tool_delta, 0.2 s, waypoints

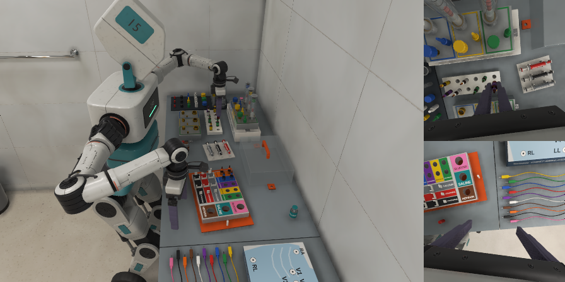R -95 826 750, 0 100 0, -13 0 -99, 128. L 54 866 1493, 0 100 1, 11 1 -99, 15. Base. Camera 994, 1 58 82, 100 -2 0

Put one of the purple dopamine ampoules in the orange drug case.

R500500500 L497552501499500499497 B500500500
